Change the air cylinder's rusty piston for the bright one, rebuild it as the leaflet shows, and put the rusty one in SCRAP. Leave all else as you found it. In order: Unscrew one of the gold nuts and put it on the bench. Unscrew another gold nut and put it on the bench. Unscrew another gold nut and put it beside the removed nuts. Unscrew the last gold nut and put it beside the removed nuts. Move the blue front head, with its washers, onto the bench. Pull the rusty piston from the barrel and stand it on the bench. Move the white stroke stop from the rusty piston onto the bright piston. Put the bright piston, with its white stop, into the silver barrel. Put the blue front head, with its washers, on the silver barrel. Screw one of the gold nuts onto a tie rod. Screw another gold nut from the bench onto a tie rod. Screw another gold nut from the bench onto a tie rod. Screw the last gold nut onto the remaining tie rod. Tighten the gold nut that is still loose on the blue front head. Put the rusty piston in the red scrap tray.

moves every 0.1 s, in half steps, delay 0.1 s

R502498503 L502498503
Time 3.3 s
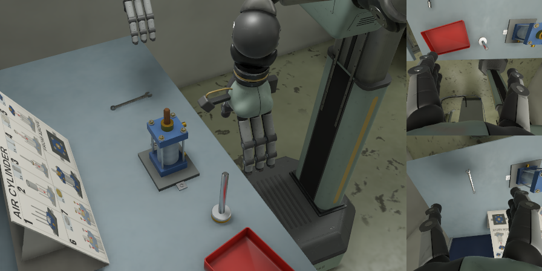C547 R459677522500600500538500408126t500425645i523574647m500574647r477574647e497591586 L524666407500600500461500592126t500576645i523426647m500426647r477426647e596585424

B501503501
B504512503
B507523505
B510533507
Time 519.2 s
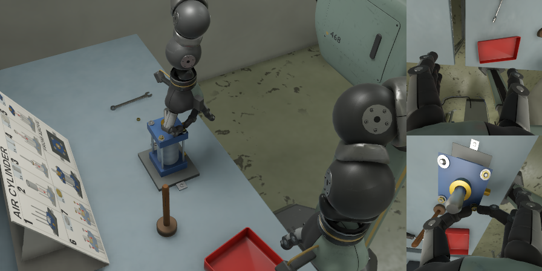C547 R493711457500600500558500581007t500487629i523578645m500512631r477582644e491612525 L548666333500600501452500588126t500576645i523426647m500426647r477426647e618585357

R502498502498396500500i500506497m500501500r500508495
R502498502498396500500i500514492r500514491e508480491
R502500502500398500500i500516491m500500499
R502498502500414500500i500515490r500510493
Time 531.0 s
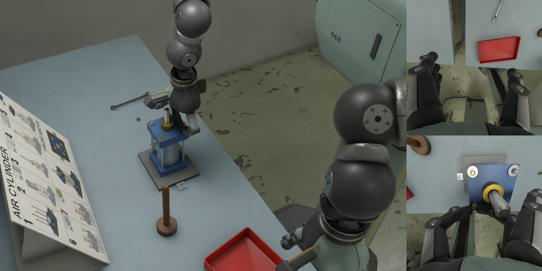C547 R493711457500600500448500586005t500488630i523598633m500511632r477599633e493606524 L548666333500600501452500588126t500576645i523426647m500426647r477426647e618584357

R502500502500508500500t500508495i500497503m500487492r500496503
R502500502500546500500i500496503r500494505
R502500502500586500500i500496503r500494505
R502500502500606500500i500496503r500493505e494518501
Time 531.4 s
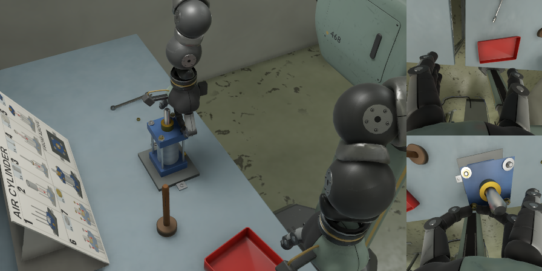C547 R493711457500600500471500596005t500488629i523593637m500511631r477596635e492607524 L548666333500600501452500588126t500576645i523426647m500426647r477426647e618584357

R502500502500610500500i500495503
R502500502500610500500i500497502r500495503
R502500502500610498500i500498501r500495503e494520501
R502500502500610498500i500497502r500495503
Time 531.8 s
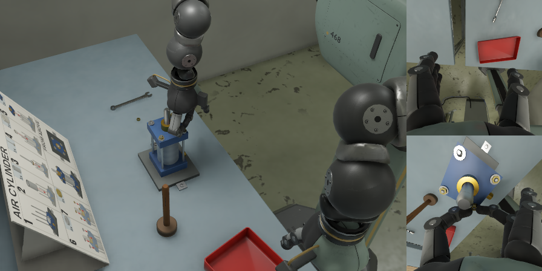C547 R493711457499600500550501586005t500488629i523589640m500511631r477588640e491611525 L548666333500600501452500588126t500576645i523426647m500426647r477426647e618584357

R502500502500602500500
R500500502500564500500i500497502r500497502
hold
Ri500500499
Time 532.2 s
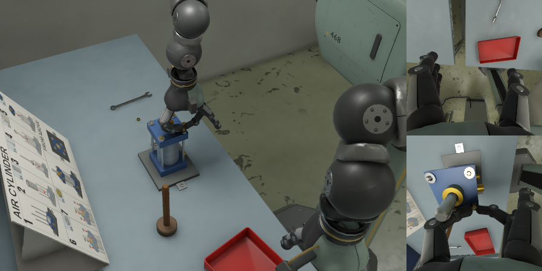C547 R493711457500600500590500543005t500488629i523586642m500511631r477584643e490615526 L548666333500600501452500588126t500576645i523426647m500426647r477426647e618585357

R502500502500500500500
Ri500499500r500501499
Ri500495502
Rt500506496i500495502m500490494
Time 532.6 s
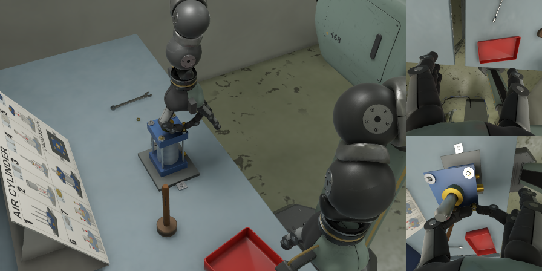C547 R493711457500600500590500543005t500488629i523585642m500511631r477583643e490615526 L548666333500600501452500588126t500576645i523426647m500426647r477426647e618585357

R502500502500498500500t500502499i500499500m500496498r500500501
R502500502500490500500t500499500i500504498m500501500
R502500502500456500500e503488495
R502500502500422500500t500498500
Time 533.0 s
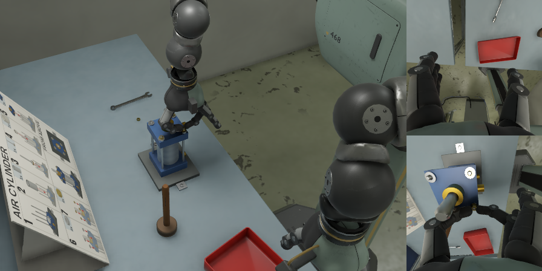C547 R493711457500600500587500550006t500487629i523583642m500511631r477584643e490614526 L548666333500600501452500588126t500576645i523426647m500426647r477426647e618585357

R502500502500408500500m500501500
R502498502498404500500t500499500
R501498504498404500500i500505497r500505497
R501498504500406502500i500506497r500506496e506482491
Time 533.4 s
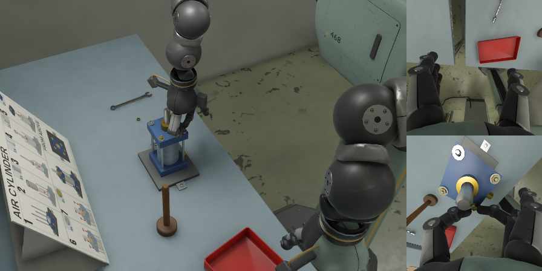C547 R493711457500600500535500594008t500486629i523585641m500512631r477584643e491611525 L548666333500600501452500588126t500576645i523426647m500426647r477426647e618584357

R502498502500404502500i500510494r500506496
R502498500500412500500i500509494r500504497
R502500502500446500500i500508494r500511492
Ri500506495
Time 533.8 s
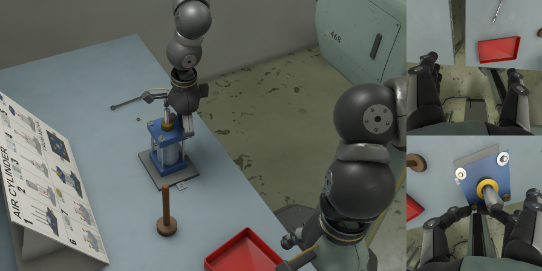C547 R493711457500600500469500595008t500486629i523596635m500512631r477587641e492608524 L548666333500600501452500588126t500576645i523426647m500426647r477426647e618584357

Ri500505496
R502498502500500500500
R502498502i500502498r500504496
Ri500501499r500504496
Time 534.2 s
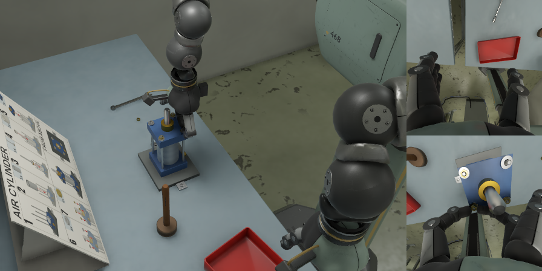C547 R493711457500600500466500594008t500486629i523602630m500512631r477597634e492607524 L548666333500600501452500588126t500576645i523426647m500426647r477426647e618584357

Rt500502500m500498500r500505495
Rt500505500m500495500
Rm500495500
Rt500502500m500500499
Rt500502498i500499501m500495496r500504496
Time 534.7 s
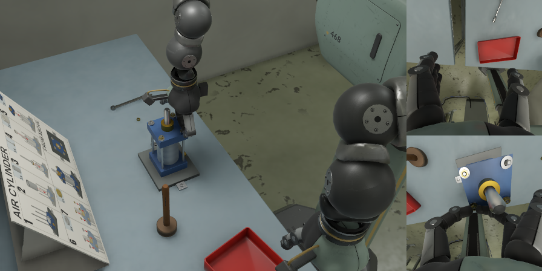C547 R493711457500600500466500594004t500488630i523602629m500510632r477598633e492607524 L548666333500600501452500588126t500576645i523426647m500426647r477426647e618584357

Ri500496503m500494496r500502498
R502500502498506500500t500503498i500495504r500501499
R502500502498540500500t500503498i500495504m500493497r500500499e500502500
R502500502500578500500t500504498i500494505r500499500
R502500502500594500500t500505497i500494505m500492496
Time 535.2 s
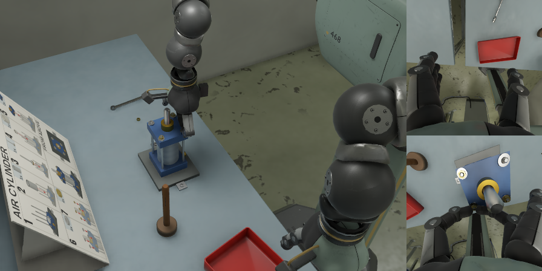C547 R493711457500600500478500598004t500488629i523598633m500510630r477596635e492607524 L548666333500600501452500588126t500576645i523426647m500426647r477426647e618584357

R502500502500598500500i500494504m500491496r500501500
R500500502500596500500
R500500502500596498500t500506496i500497502m500490495r500500499
R500500502500596500500t500507496i500495503m500489494r500497502e496512499
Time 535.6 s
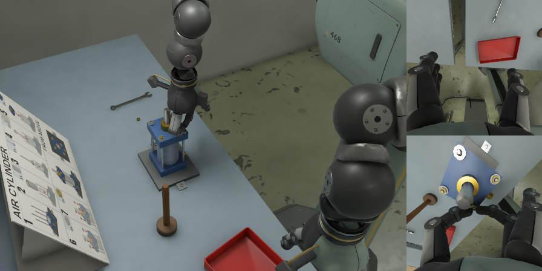C547 R493711457500600500549500587004t500488629i523590639m500510631r477593637e491611525 L548666333500600501452500588126t500576645i523426647m500426647r477426647e618584357

R500500502500590500500t500507495i500494504m500488493r500494504
R500500502500556500500t500508495r500493504
Ri500496502r500494504
Rr500495503
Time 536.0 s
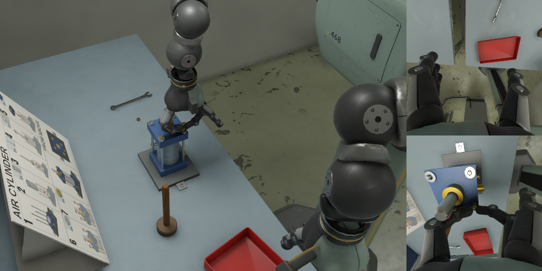C547 R493711457500600500590500543004t500488629i523585642m500510631r477588640e490614526 L548666333500600501452500588126t500576645i523426647m500426647r477426647e618584357

Ri500498501r500495502
Rt500506496i500498501m500490495r500498501
R499500504500498500500t500502499i500500501m500497499r500502499
R500500502500490500500t500499500i500501500m500501500r500504498
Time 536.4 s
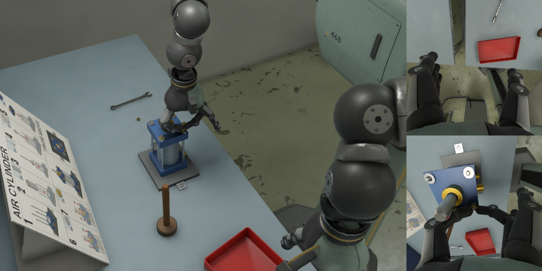C547 R493711457500600500590500543004t500488629i523582643m500510631r477582643e490614526 L548666333500600501452500588126t500576645i523426647m500426647r477426647e618584357

R500500502498452500500
R499500504498412500500t500498500i500499500m500501500
R501500504500394500500t500498500i500497501m500501500e506482493
R502498502500392500500i500503498
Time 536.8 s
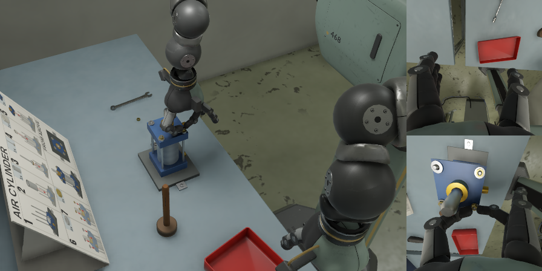C547 R493711457500600500570500572006t500488629i523580645m500511631r477585642e490613526 L548666333500600501452500588126t500576645i523426647m500426647r477426647e618584357

R502498502500390502500
R502498500498392502500i500516490r500506496
R504498503500392500500i500519488r500511492e508478489
R504498503500400500500i500518488r500513491
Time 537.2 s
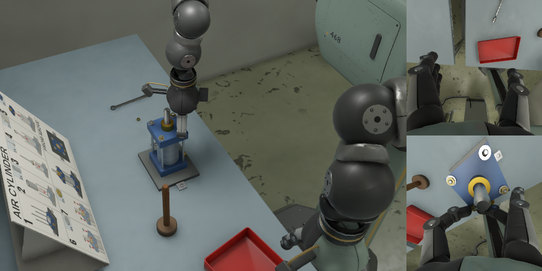C547 R493711457500600500494500600008t500486629i523579646m500512631r477587641e491609525 L548666333500600501452500588126t500576645i523426647m500426647r477426647e618584357

R502498502498438500500r500510492
Ri500505496r500507495
Ri500509492
R502498502500500500500
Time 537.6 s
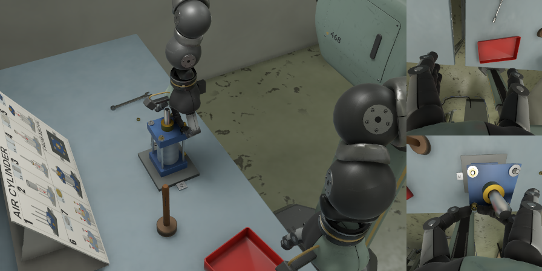C547 R493711457500600500448500585008t500486629i523594636m500512631r477600631e493606524 L548666333500600501452500588126t500576645i523426647m500426647r477426647e618584357

R502498502i500507494r500501499
Rt500502500i500506495m500498500
Rt500505500m500495500
Rm500495500
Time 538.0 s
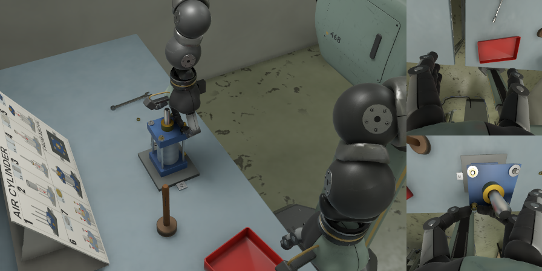C547 R493711457500600500448500585007t500487629i523599632m500512631r477602630e493606524 L548666333500600501452500588126t500576645i523426647m500426647r477426647e618584357

Rt500500499m500499500
Rt500502497i500499500m500494496r500499501
Rt500505496i500496503m500490493r500494505
R502500502500508500500t500508495i500494505m500487492
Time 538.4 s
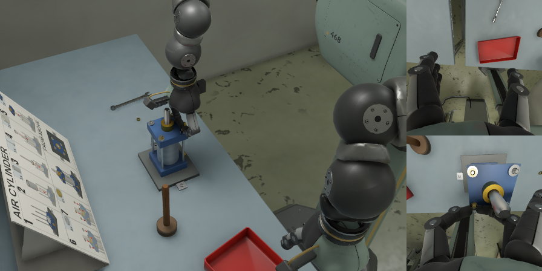C547 R493711457500600500448500585005t500487629i523602630m500511631r477602629e493606524 L548666333500600501452500588126t500576645i523426647m500426647r477426647e618584357

R502500502500546500500i500494505r500494505
R502500502500588500500i500494505r500494505
R502500502500606500500i500494505r500493505e494518501
R502500502500610500500i500493505r500493505
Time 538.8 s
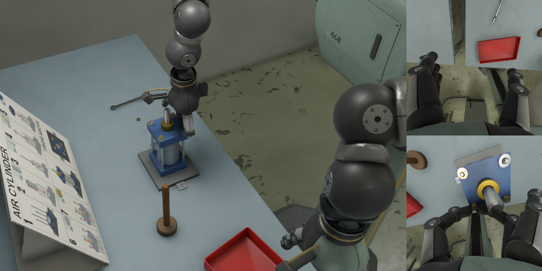C547 R493711457500600500480501598005t500488629i523595635m500510631r477596635e492608525 L548666333500600501452500588126t500576645i523426647m500426647r477426647e618584357

R500500502502610500500i500493504r500493504
R500500502500610498500i500496503r500493504
R500500502500610498500i500495503r500494503e494518501
R500500502500602500500r500494503
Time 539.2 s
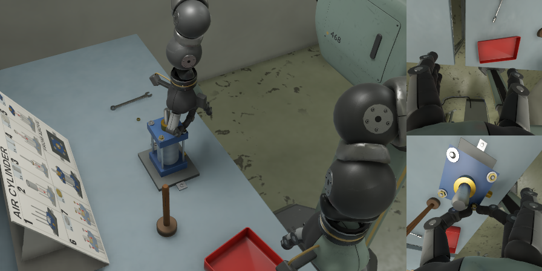C547 R493711457500600500560500580005t500488629i523588640m500511631r477587641e490613526 L548666333500600501452500588126t500576645i523426647m500426647r477426647e618584357

R500500502500564500500i500499501r500495503
R500500502500522500500i500499500r500495502
hold
Ri500500499
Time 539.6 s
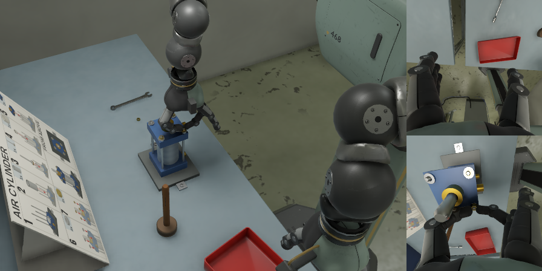C547 R493711457500600500591500542005t500488629i523586642m500511631r477580644e490615526 L548666333500600501452500588126t500576645i523426647m500426647r477426647e618584357

Rt500506496i500499500m500490494
R500500502500498500500t500502499i500500501m500496498
R500500502500490500500t500499500i500500501m500500501r500501500
R500500502500456500500m500501500
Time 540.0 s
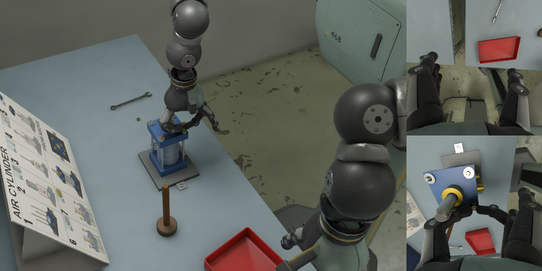C547 R493711457500600500590500544005t500488629i523585642m500511631r477578645e490615526 L548666333500600501452500588126t500576645i523426647m500426647r477426647e618584357

R500500502500422500500t500498500i500499500
R502500502500406500500i500503498m500501500e506482493
R501500504500404500500t500499500i500503498m500501500
R502498502498406500500
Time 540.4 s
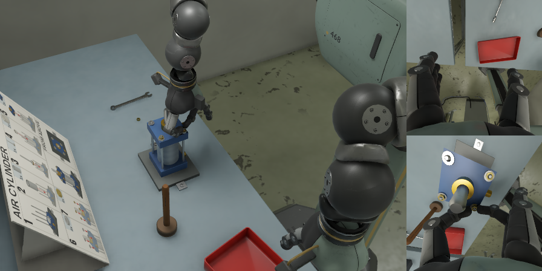C547 R493712457500600500551500586008t500486629i523582644m500512631r477579645e490612525 L548666333500600501452500588126t500576645i523426647m500426647r477426647e618584357

R504498503498404500500
R502498502500404502500i500505497r500507497e508478491
R502498502500412502500i500511493r500513493
R502500502500444500500i500511492r500514492
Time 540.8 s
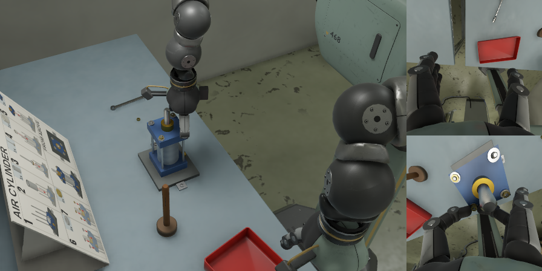C547 R493712457499600500482500598009t500486629i523584643m500513631r477583643e492608524 L548666333500600501452500588126t500576645i523426647m500426647r477426647e618584357

R502500502i500514489m500499499r500511493
Rr500508494
Ri500509493r500508493
Rt500502500i500510492m500498500r500507494
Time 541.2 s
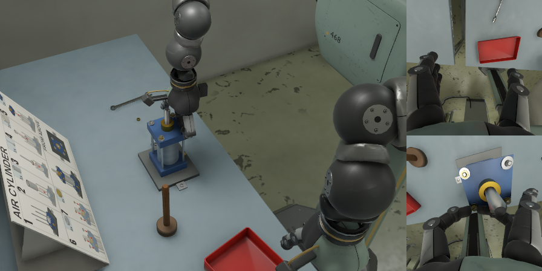C547 R493712457500600500466500594008t500486629i523594637m500512631r477596635e492607524 L548666333500600501452500588126t500576645i523426647m500426647r477426647e618584357

Rt500505500m500495500
Rm500495500
Rt500502500m500500499
Rt500502498i500500499m500495497r500499500
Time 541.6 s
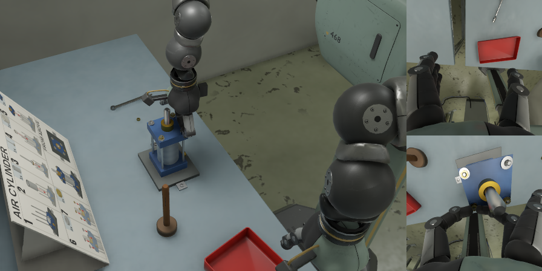C547 R493711457500600500466500594004t500489630i523602630m500511632r477602630e492607524 L548666333500600501452500588126t500576645i523426647m500426647r477426647e618584357

Ri500498502m500494496r500497502
R501500504500506500500t500502498i500497503r500496503
R502500502500540500500r500495504
R502500502500576500500t500503498i500498501m500494497
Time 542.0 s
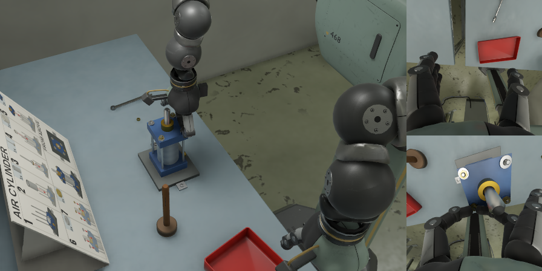C547 R493711457500600500472500596004t500488629i523599633m500510630r477599632e492607524 L548666333500600501452500588126t500576645i523426647m500426647r477426647e618584357

R502500502500594500500t500504498i500498502m500493497r500495504
R502500502500598500500i500496503r500494504e494516501
R502500502500596500500t500505497i500494504m500492496r500494504
R502500502500596500500m500491496r500494504
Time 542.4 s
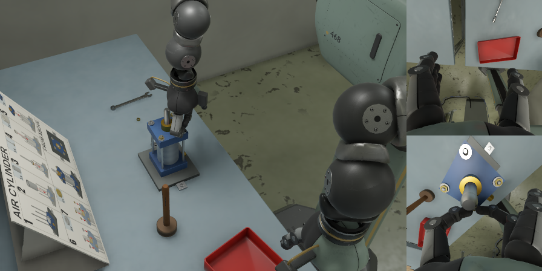C547 R493711457500600500540500591004t500488629i523595635m500510630r477592637e491611525 L548666333500600501452500588126t500576645i523426647m500426647r477426647e618584357

R502500502500598500500t500506497i500495504m500490495r500494504
R500500502500590500500t500506496i500493504r500494504e496514499
R500500502500556500500t500507496i500494503m500489494r500494503
Rt500507495i500497501m500488493r500495503
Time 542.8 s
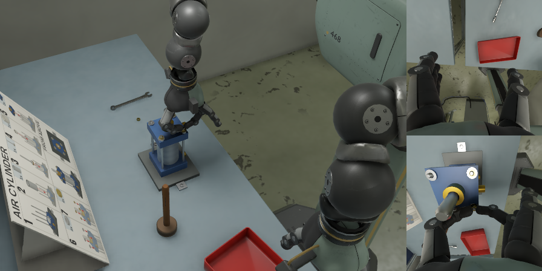C547 R493712457500600500589500546004t500488629i523587641m500510631r477586641e490614526 L548666333500600501452500588126t500576645i523426647m500426647r477426647e618584357

Ri500495502r500495502
Ri500493503r500496502
Rt500506497i500496502m500491495
Rt500502499i500502499m500497499r500501500
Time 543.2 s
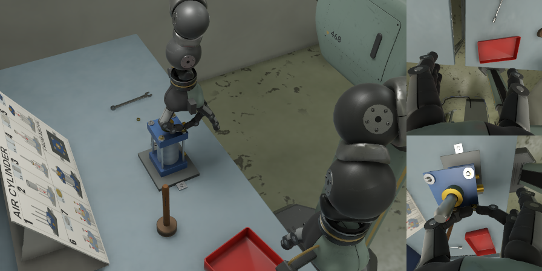C547 R493712457500600500590500543004t500488629i523581643m500510631r477580644e490614526 L548666333500600501452500588126t500576645i523426647m500426647r477426647e618584357

R502500502500490500500t500499500i500505498m500500501r500503499
R502500502498450500500m500501500
R502500502498412500500t500498500
R499500504500396502500m500501500e506482491
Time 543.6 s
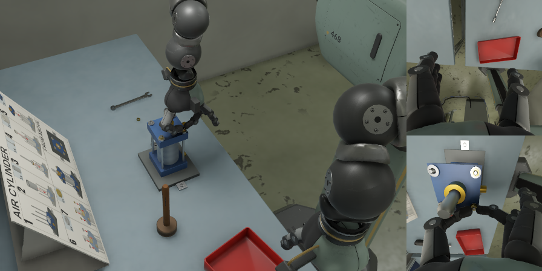C547 R493712457500600500576500564005t500488629i523585641m500511631r477582643e490614526 L548666333500600501452500588126t500576645i523426647m500426647r477426647e618584357

R502500502500392502500m500501500
R502498502500390500500
R502498502500392500500e508480491
R502498502498392500500i500506496r500507496
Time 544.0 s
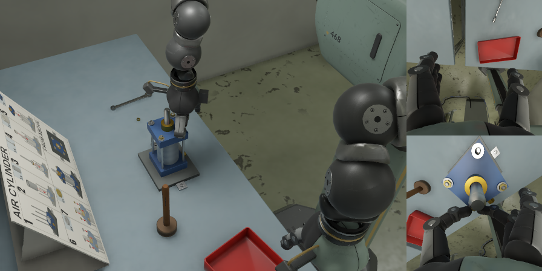C547 R493712457500600500505500600008t500486629i523585641m500512631r477582643e491610525 L548666333500600501452500588126t500576645i523426647m500426647r477426647e618584357

R502498502498398500500i500512492r500512492
R502498502500438500500i500512491r500515490
R502500502500478500500i500510493r500512491
Ri500507495r500508493
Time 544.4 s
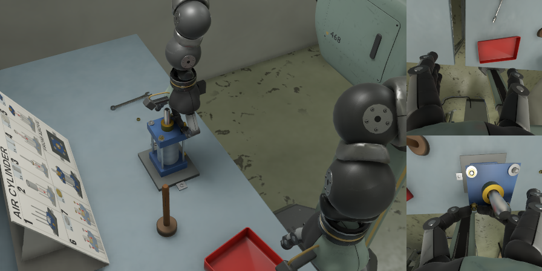C547 R493712457500600500448500586008t500486629i523596634m500512631r477596635e492607524 L548666333500600501452500588126t500576645i523426647m500426647r477426647e618584357

Rr500505496
Rt500502500i500502498m500498500r500504497
Rt500505500m500495500
Rm500495500
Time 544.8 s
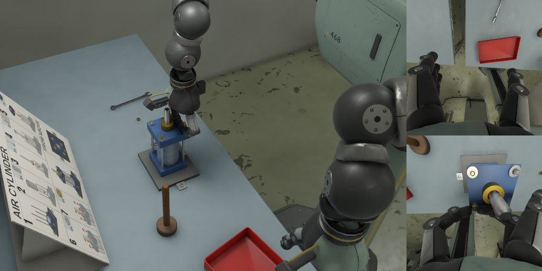C547 R493712457500600500448500586006t500487629i523602630m500511631r477603629e492607524 L548666333500600501452500588126t500576645i523426647m500426647r477426647e618584357

Rt500501499m500497498
R501500504500506500500t500502498i500500499m500494496r500498502
R501500504500536500500t500502497i500499501r500496503
R502500502500570500500t500504498i500499501m500493497r500496504e496510499
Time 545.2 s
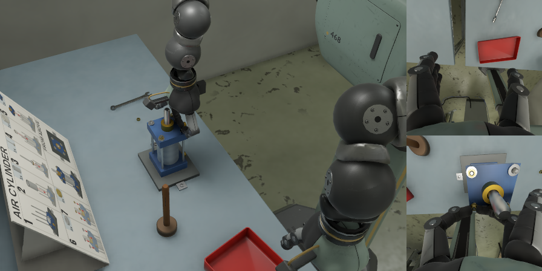C547 R493712457500600500453500588005t500487629i523599633m500511631r477602630e492607524 L548666333500600501452500588126t500576645i523426647m500426647r477426647e618584357

R502500502500586500500t500505497i500499501m500493496r500496503
R502500502500588500500i500498502m500492496r500494505
R502500502500588500500
R502500502500588500500t500506497i500497502m500491495r500494504
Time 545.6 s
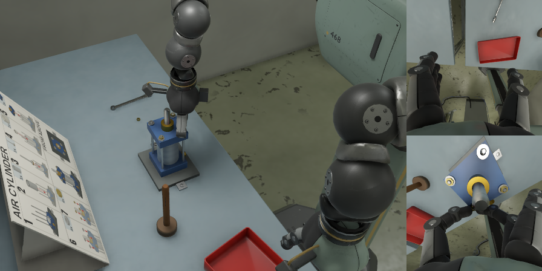C547 R493712457500600500515500599005t500487629i523597634m500511631r477596635e491609525 L548666333500600501452500588126t500576645i523426647m500426647r477426647e618584357

R502500502500586500500t500507496i500497502m500490494r500497502e496512497
R502500502500586498500i500496503m500489494r500497502
R502500502500588498500i500494504m500488493r500495503
R502500502500582500500t500508495i500494504m500487493
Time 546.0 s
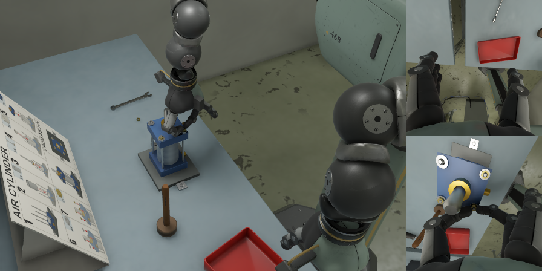C547 R493712457500600500573500568005t500488629i523593637m500511631r477591638e490613526 L548666333500600501452500588126t500576645i523426647m500426647r477426647e618584357

R502500502500550500500r500495503
Ri500495503r500494503
R500500502500502500500
Ri500496502r500495502
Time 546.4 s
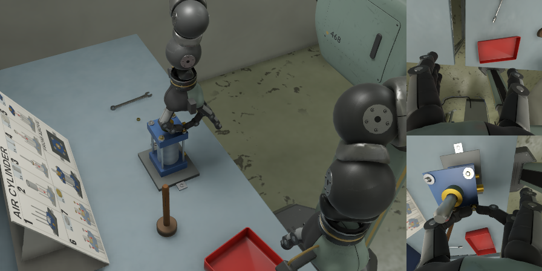C547 R493712457500600500591500542005t500488629i523586641m500511631r477584642e490615527 L548666333500600501452500588126t500576645i523426647m500426647r477426647e618584357

Rt500506496i500498501m500490494
R502500502500498500500t500502499i500501500m500496498r500501500
R502500502500490500500t500499500i500503499m500500501r500503499
R502500502500454500500m500501500
R502500502500418500500t500498500i500501499e506482491
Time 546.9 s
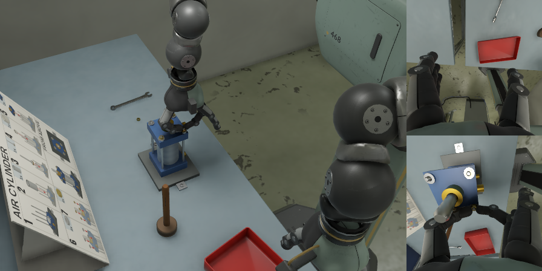C547 R493712457500600500589500545005t500487629i523586642m500511631r477583643e490615526 L548666333500600501452500588126t500576645i523426647m500426647r477426647e618584357

R502500502500402502500i500499500m500501500
R502498502500400502500t500499500m500501500
R502498502500402500500i500499500
R502498502498400500500i500506496r500503498
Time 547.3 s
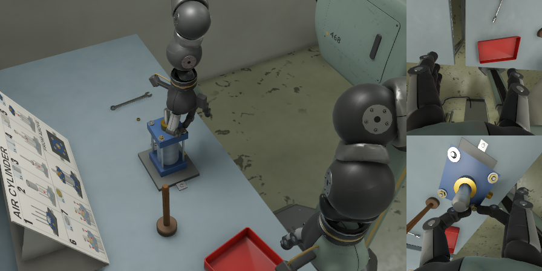C547 R493712457499600500541500591008t500486629i523582644m500512631r477584643e491611525 L548666333500600501452500588126t500576645i523426647m500426647r477426647e618585357

R502498502498400500500i500517488r500511493e507480493
R501498504500406500500i500515490r500511493
R502498502500440500500i500513491r500512492
Rr500509493
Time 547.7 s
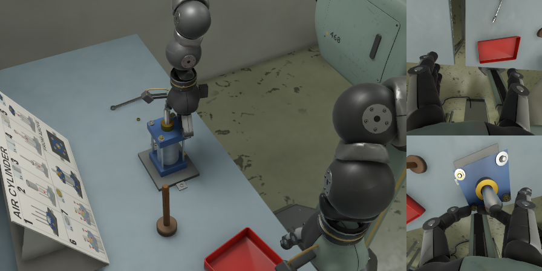C547 R493712457500600500468500595008t500486629i523589640m500512631r477592638e492607524 L548666333500600501452500588126t500576645i523426647m500426647r477426647e618585357

Ri500512490r500506495
Rr500503497
Rt500502500m500498500r500504496
Rt500505500m500494500r500504496
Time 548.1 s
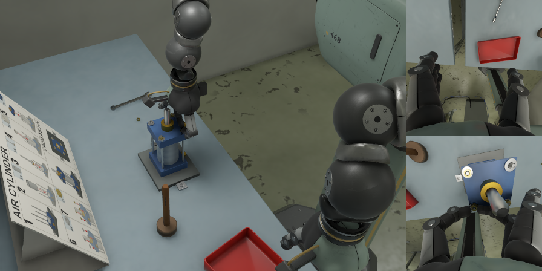C547 R493712457500600500460500591008t500486629i523597634m500512631r477599633e492607524 L548666333500600501452500588126t500576645i523426647m500426647r477426647e618585357

hold
Rt500505500m500499499
Rt500501499i500503497m500496497r500504497
Rt500502497i500501499m500493495r500502498
